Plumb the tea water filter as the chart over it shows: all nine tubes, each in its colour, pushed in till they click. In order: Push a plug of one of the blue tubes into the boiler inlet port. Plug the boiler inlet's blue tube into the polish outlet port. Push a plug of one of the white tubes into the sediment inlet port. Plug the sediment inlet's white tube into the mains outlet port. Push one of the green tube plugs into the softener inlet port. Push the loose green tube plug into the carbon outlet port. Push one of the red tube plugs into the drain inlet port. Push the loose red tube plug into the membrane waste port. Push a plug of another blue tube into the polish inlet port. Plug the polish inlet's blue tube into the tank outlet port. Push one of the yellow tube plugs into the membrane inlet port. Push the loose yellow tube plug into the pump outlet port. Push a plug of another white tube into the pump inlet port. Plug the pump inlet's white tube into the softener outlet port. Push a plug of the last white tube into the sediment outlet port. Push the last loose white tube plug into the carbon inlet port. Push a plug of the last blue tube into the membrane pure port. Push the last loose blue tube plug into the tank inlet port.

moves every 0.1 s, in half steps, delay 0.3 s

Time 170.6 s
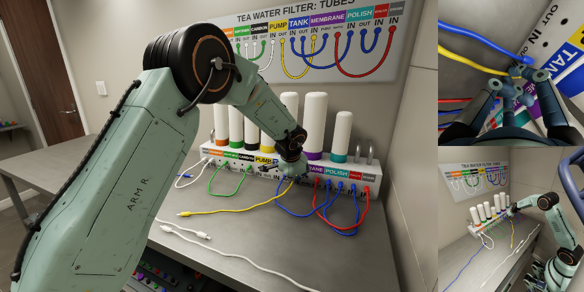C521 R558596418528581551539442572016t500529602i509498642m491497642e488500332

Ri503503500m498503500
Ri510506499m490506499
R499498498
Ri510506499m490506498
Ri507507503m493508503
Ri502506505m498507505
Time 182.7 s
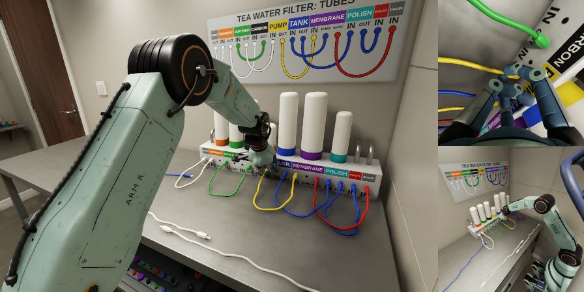C521 R536596432524586545541449576023t500529602i509488639m491488638e481502340

R518496531506500495500
R515500527
R515500527
hold
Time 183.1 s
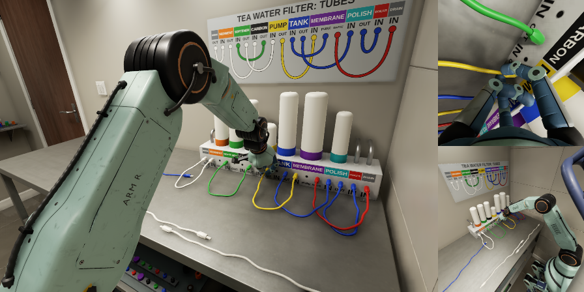C521 R537595434528581551539442571028t500529602i509484636m491484636e480501339

hold
hold
R508502514
R502502503
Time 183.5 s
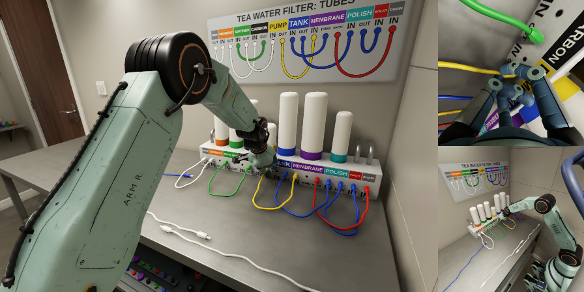C521 R537595435528581551539442571030t500529602i509482635m491482635e481501339

R498502494
R497502490502500499500
R496502491
R496500491
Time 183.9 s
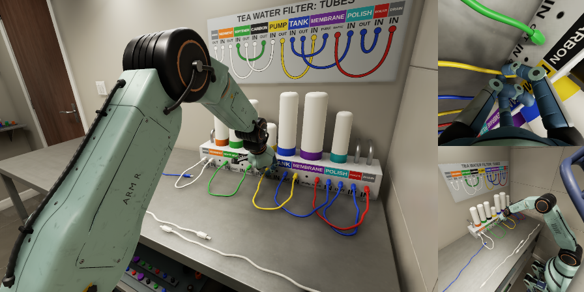C521 R537595433529581551539441571024t500529602i509487638m491487638e480500338

R497500492
R499498496500500500500
Ri479500488m521502488
R499498498
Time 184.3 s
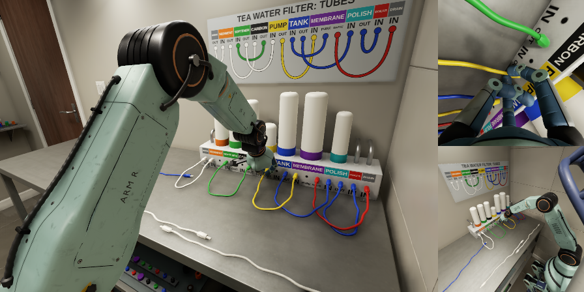C521 R535596431529581551539441571016t500529602i509497642m492496642e479498336

hold
R500498500m522501487
Ri501503499m500503499
Ri510506499m490506499
hold
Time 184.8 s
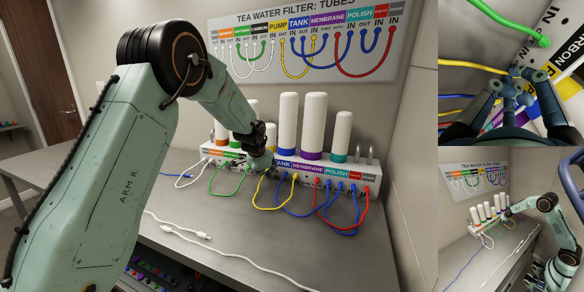C521 R535596430529581551539441571015t500529602i508498643m492498642e479498336

Ri510505498m490506498
Ri508507503m492507503
Ri503506505m497506505
Ri499505505m501505505
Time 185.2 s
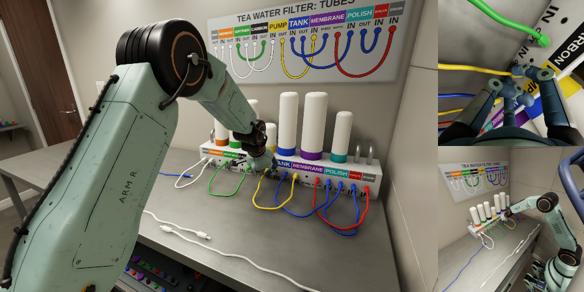C521 R535595430529581551539441571023t500529602i515502641m486502641e479498336

hold
Rm502501501
hold
hold
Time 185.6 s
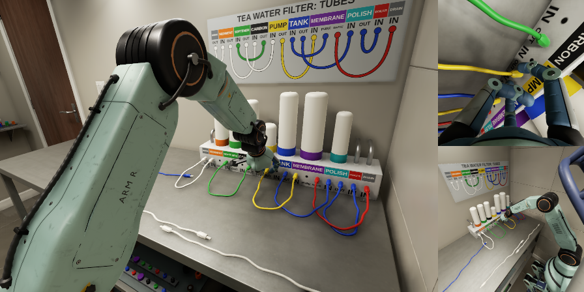C521 R535595430529581551539441571034t500529602i521509646m479509645e479498336

R484480482500506500500
R467462462498512501500
R453464450497522502500
R447478445496532505500
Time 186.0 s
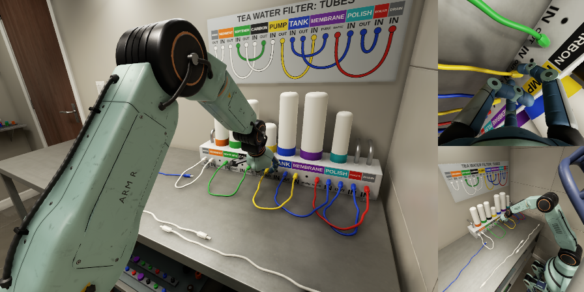C521 R535595430529581551539441571032t500529602i519510646m481510646e479498336

R441488439496540505500
R435494431494548505500
R427496422493556508500
R424498417494562509500
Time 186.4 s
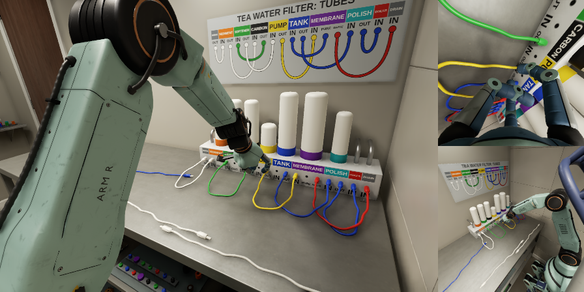C521 R525589418536582544553443563032t500529602i519510646m481510646e471490327

R422500414494566509500
R423500415494564509500
R423500415497564510500
R424500414498564511500
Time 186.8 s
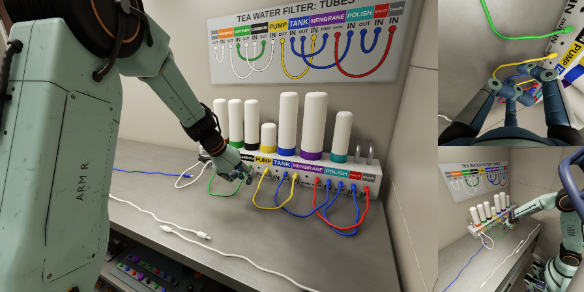C521 R509588400546586523577448537032t500529602i519510646m481510646e462484319

R426502416498562511500
R428508416498558511500
R433514423497548510500
R445520436498532507500
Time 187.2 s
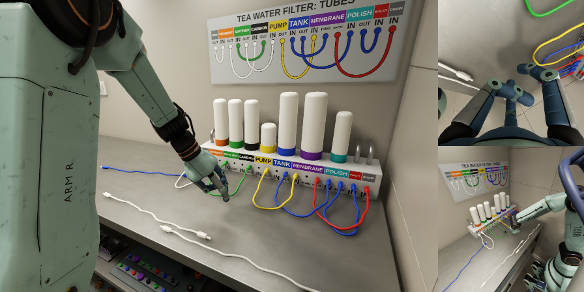C521 R493588381546589500589454497032t500529602i519510646m481510646e458481312

R460522452499518506500
R477514475
R492506493498504501500
R499502498498502501500
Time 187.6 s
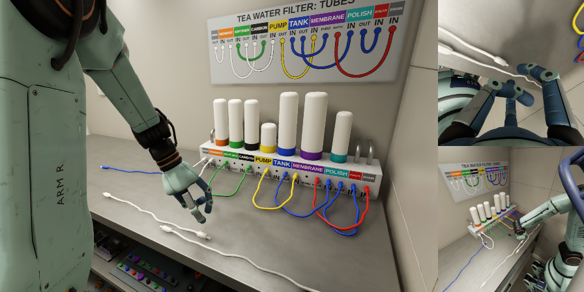C521 R480591365540591488586458471032t500529602i519510646m481510646e457479306

hold
hold
hold
R498504501
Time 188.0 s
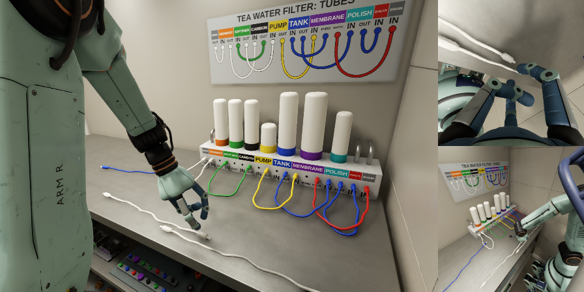C521 R478592363539591486586459469032t500529602i519510646m481510646e456479305

R493516508
R486528515
R486534518
R489536516
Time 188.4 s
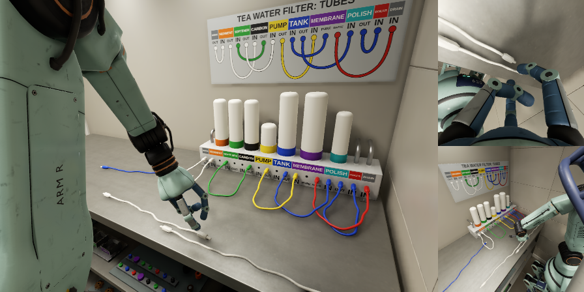C521 R478593363538591486586459469032t500529602i519510646m481510646e456479306

R497532512
R503528510
R506522508
R502516503
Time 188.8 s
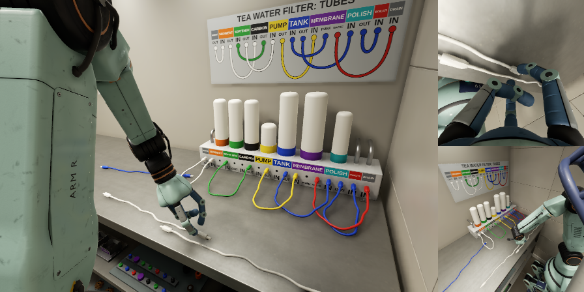C521 R475600367539591486586459469032t500529602i519510646m481510646e456481314

R501510502
Rm501500501
R500504500i500501501
Ri499501502
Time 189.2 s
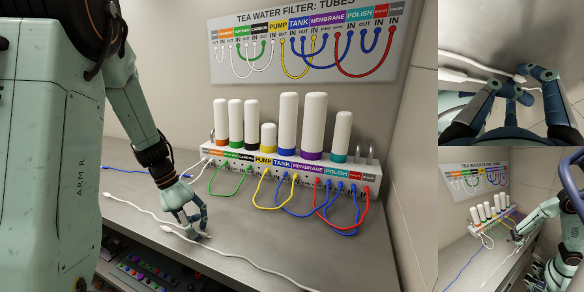C521 R476605368538591486586459469032t500529602i519510646m481510646e456483319

Ri499501502m502501502
Rm502500501
hold
Ri501500500m501498500
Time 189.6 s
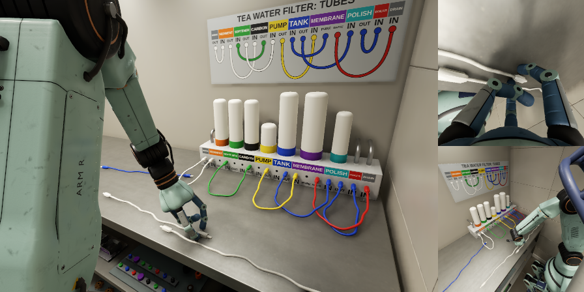C521 R476604368539591486586459469032t500529602i518511647m482511647e456483319

hold
hold
R502502499i501499499m497498499
R504500499i502498498m496497498
R503498498m494497497
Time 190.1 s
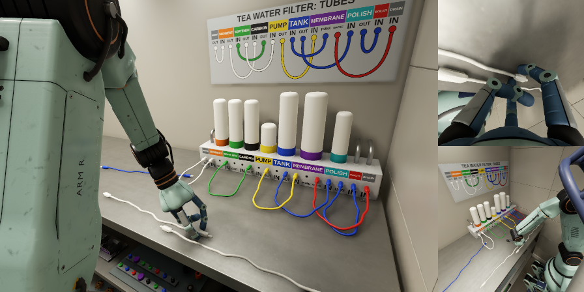C521 R476604368539591486586459469031t500529602i518511647m483511647e456483319

Ri501500500
Ri499501501m500501501
Ri499501501m502502502
Ri496499501m505501502
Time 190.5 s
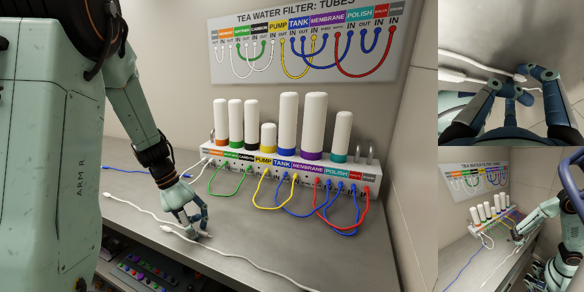C521 R476604368538591486586459469032t500529602i519509645m479508645e457483318

Ri483490493m516493496
Ri482490492m518491493
Ri483490491m518491492
Ri482492489m519492489
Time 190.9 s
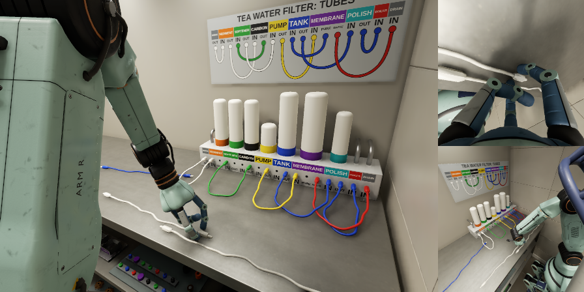C521 R476604368538591486586459469030t500529602i517510647m482510647e457483318

Ri481494488m521494486
Ri482496489m520496487
Ri482497490m519497488
Ri482498490m519498489
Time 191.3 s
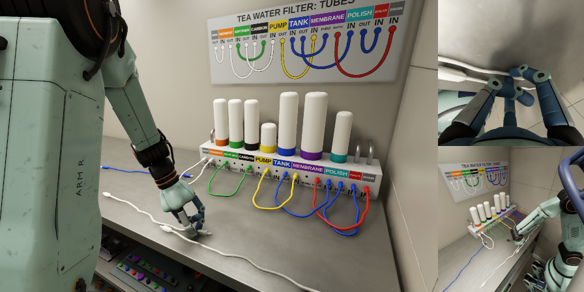C521 R476604368538591486586459469016t500529602i509500643m490501643e457483318

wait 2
R500496500
R501490502
R506474508500498500500
R513458518500494500500
R527450533500484500500
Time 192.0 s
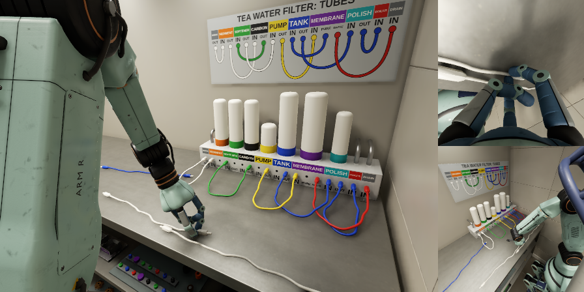C521 R476604368538591486586459469016t500529602i509499643m491500643e457483318

R538448549500470500500
R549462563500454500500
R556478573500442500500
R559490573500438500500
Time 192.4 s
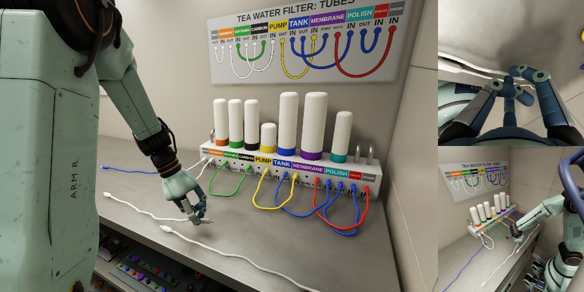C521 R479596372539591489588460474016t500529602i509499643m491500643e457481314

R561498572500436500500
R563500573500434500500
R565500574502432499500
R563500573503434500500
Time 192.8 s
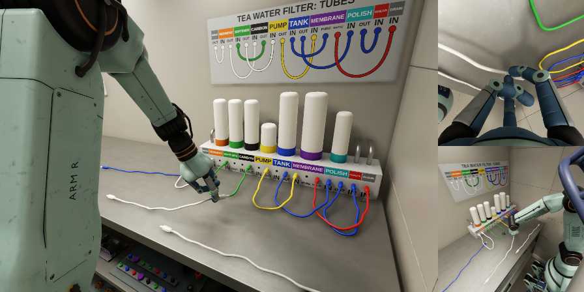C521 R491590387540592504591460510016t500529602i509499643m491500643e458482315

R563502573500436500500
R567504580500438500500
R565508581502444499500
R557512575502458499500
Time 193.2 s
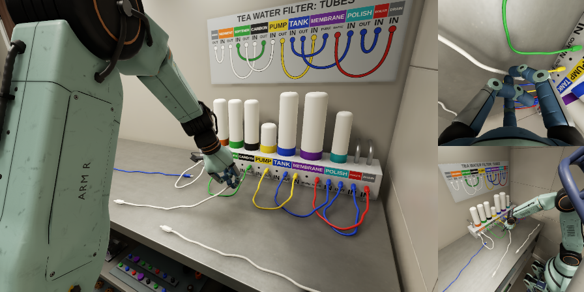C521 R504590404532592522576461552016t500529602i509499643m491500643e463484320

R549516566500472500500
R536516553500484500500
R523514538
R510506520
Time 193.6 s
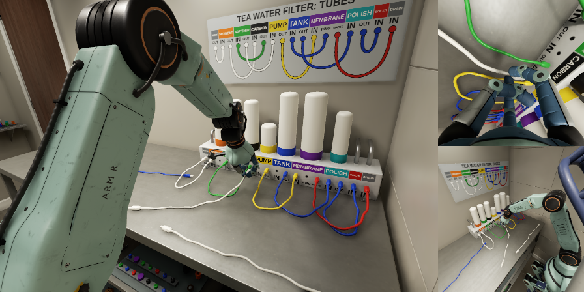C521 R518591421521592532550461578016t500529602i509499643m491500643e471492331

R502502506
R500500500502500499500
hold
R501500502
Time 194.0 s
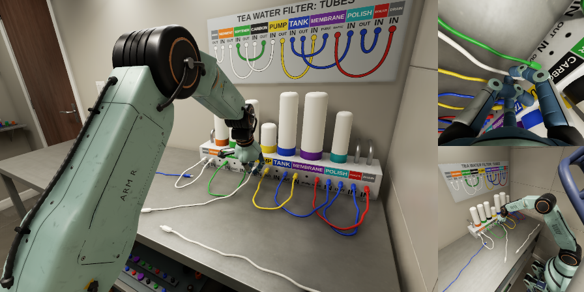C521 R523594430519592534544462581016t500529602i509499643m491500643e476499339

hold
R500500500
hold
hold
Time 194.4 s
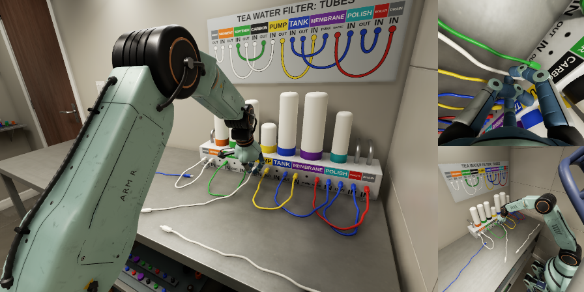C521 R523594430519592534544461581016t500529602i509499643m491500643e476499339

R505504504498498501500
R509506506497498502500
R512508506
R509504506
R507504502
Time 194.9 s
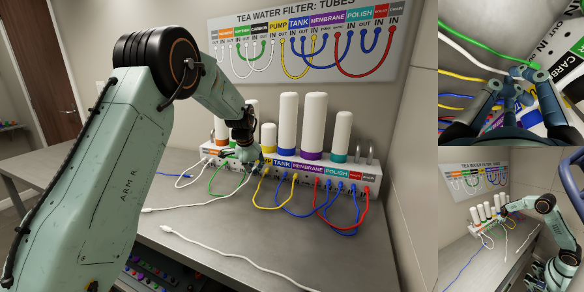C521 R524594430519592534544461581016t500529602i509499643m491500643e476499339

R506504501
R504502502
R504502505
R504500505
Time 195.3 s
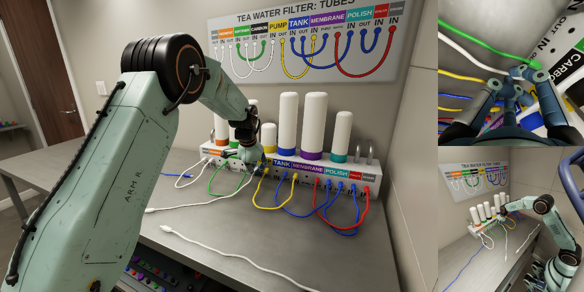C521 R525596431518593533544463582016t500529602i509499643m491500643e478501341

R502498506
R502498509
R505498514
R508498514
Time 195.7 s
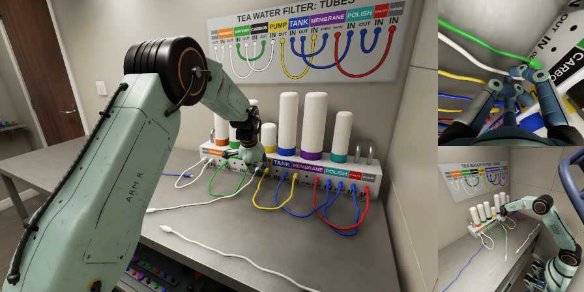C521 R526596432518593533544462582016t500529602i509499643m491500643e478502341

R508500514
R507500512
hold
R502500506
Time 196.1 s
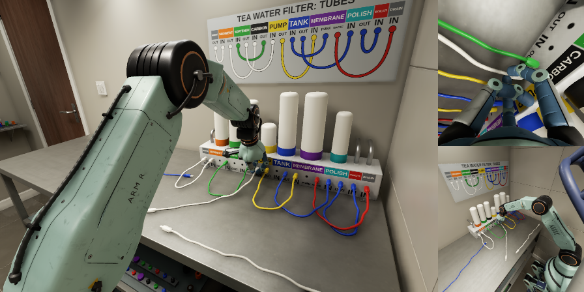C521 R527596434518593533544463582017t500529602i508495642m490496642e479503343

hold
R502500506503500500500
R504500512508500497500
R507498517516500491500
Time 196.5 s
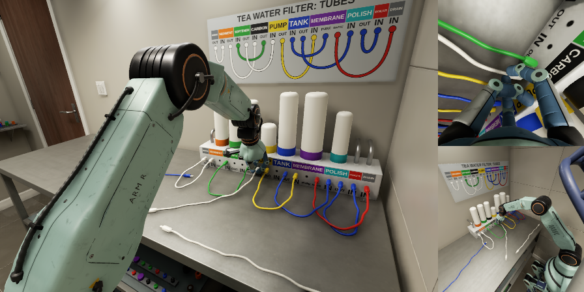C521 R528596435518593533544463582017t500529602i508494641m490495641e479504343

R508496521519502489500
R509498523522502489500i483506493m519506492
R511498524522500489500i483508495m519509494
R513496525520500490500i482509494m520509493
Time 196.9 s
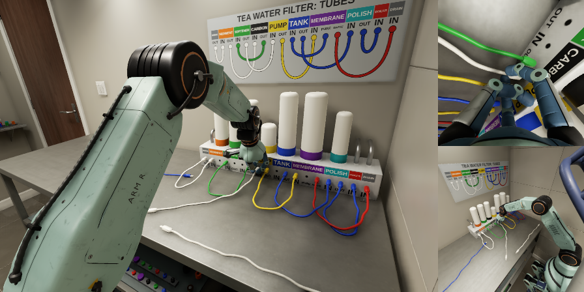C521 R528596436520591537543457580020t500529602i508492640m490492640e479503342

R515496527516500491500
R516498528511500494500
R514498529
R516498528505500496500
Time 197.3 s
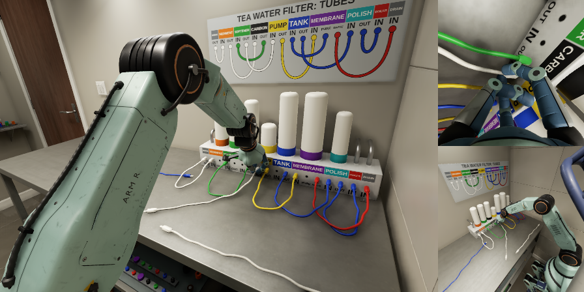C521 R529596437526583549540445573027t500529602i509485637m490486638e478501340

hold
hold
hold
R507502512
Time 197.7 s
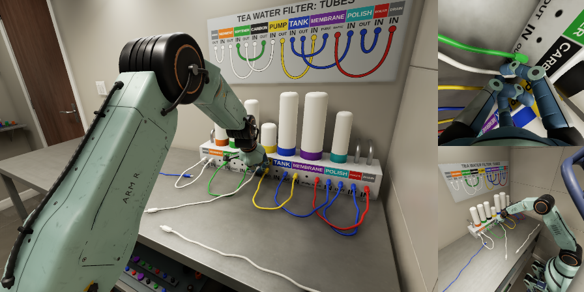C521 R530595439528581551540442571030t500529602i509483635m490483636e478501341

R501502502
R496504495502500499500
R494502489
R494502489
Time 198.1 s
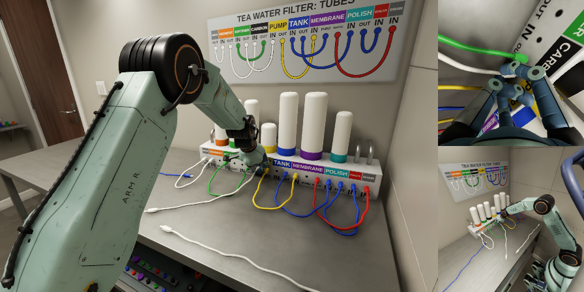C521 R529595439528581551539441571029t500529602i509483636m490484636e478501340

R494502489
R496500491500500500500
R498498494
R498498497m520500489
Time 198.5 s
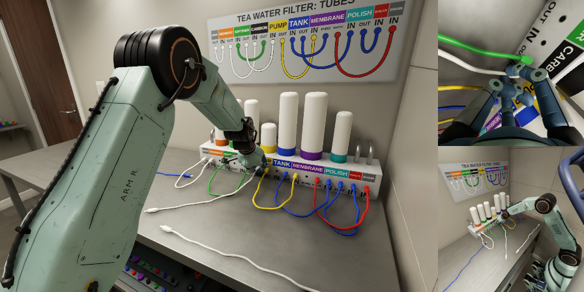C521 R528596436529581551539441571018t500529602i509494641m490494641e476499338

Ri481499489
Rm520499488
hold
Ri503503500m499503499
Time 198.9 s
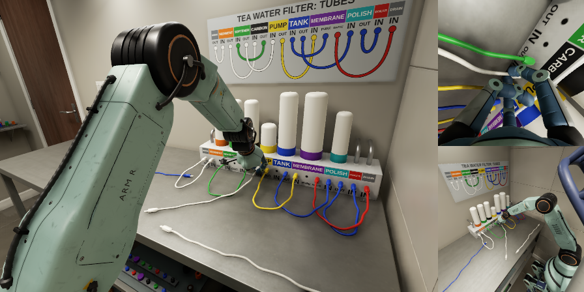C521 R527596435528581551539442571016t500529602i508498642m491498643e476498338

Ri510506499m490506499
hold
Ri511506499m490506498
Ri507507503m493507503
Ri502506504m498506504
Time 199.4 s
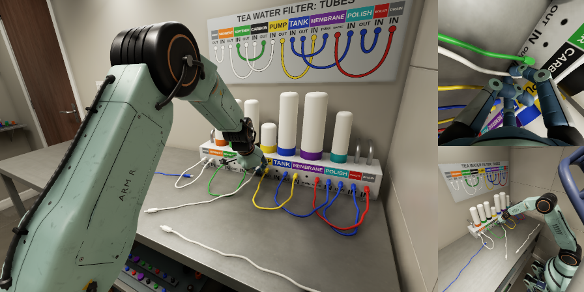C521 R527596435529581551539441571018t500529602i511500642m489500642e476498337

Ri499504504m501504504
Ri497503504m503502503
hold
Ri499500501
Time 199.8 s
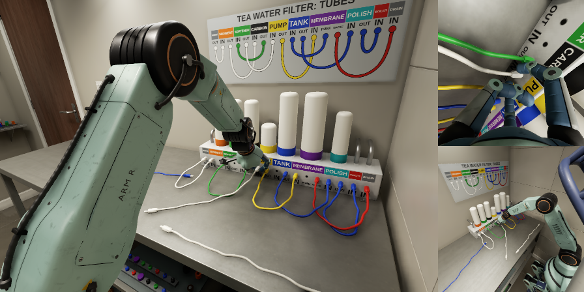C521 R527596434529581551539441571034t500529602i521508644m479509644e476498337

hold
hold
R480480490500492500500
R459460478498482501500
R445462469497468502500
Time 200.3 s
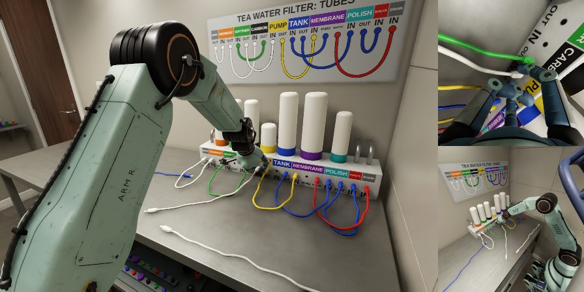C521 R527596434529581551539441571032t500529602i518510647m481511647e476498337

R441478467494454502500
R436488467494444502500
R428494463494434502500
R423498463494426502500
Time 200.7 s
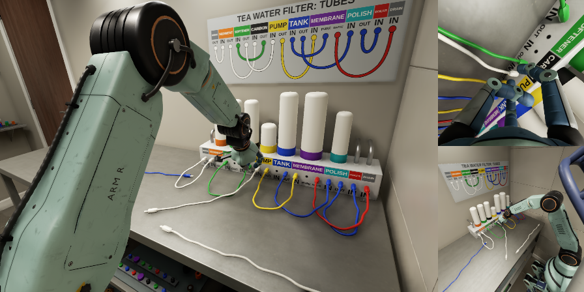C521 R519590430521582554530442576032t500529602i518510647m481510647e473492331

R421498464494422502500
R418500463493420500500
R420498465493420498500
R418498466493422498500
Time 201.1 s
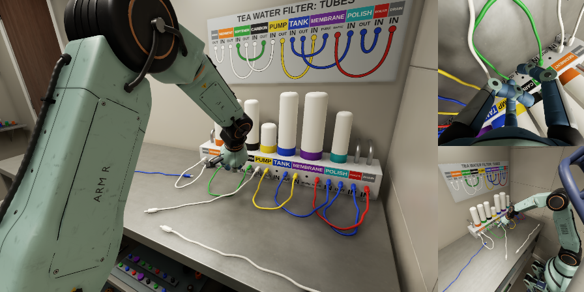C521 R504588422495584554491446584032t500529602i518510647m481510647e471488325

R418500466493422498500
R416502467495422496500
R415500468495422496500
R413500470495422494500
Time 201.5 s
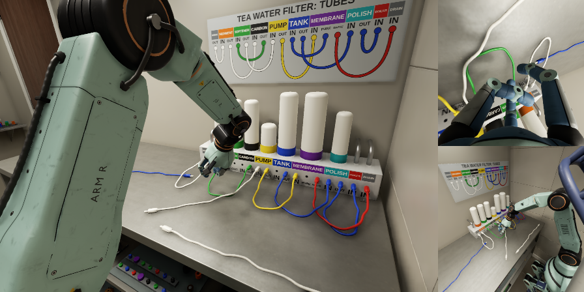C521 R485587414469586539445450567032t500529602i518510647m481510647e470488324

R412500468497422492500
R412500468498424494500
R408506466499428496500
R412514468499440496500
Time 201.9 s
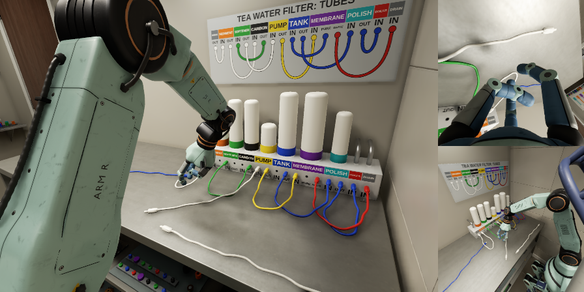C521 R466588406457589514415455526032t500529602i518510647m481510647e467488327

R427520472499460498500
R451520481500480500500
R477512489
R493504498
